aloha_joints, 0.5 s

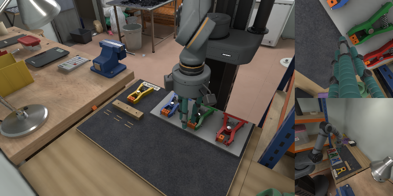R joints 18 -44 29 112 -10 45 93, 515 105 78, -1 1 -100, -98 -18 1, 29. Torso joints 763. Base. Camera 902 261 529, -59 -48 -65, -59 81 -7
[0.319, -0.772, 0.512, 1.957, -0.180, 0.786, 1.619, 0.23, 0.763, 0.000, 0.000, 0.000]

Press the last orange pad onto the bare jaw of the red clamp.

[0.543, -0.640, 0.562, 1.876, -0.195, 0.830, 1.530, 0.23, 0.763, 0.000, 0.000, 0.000]
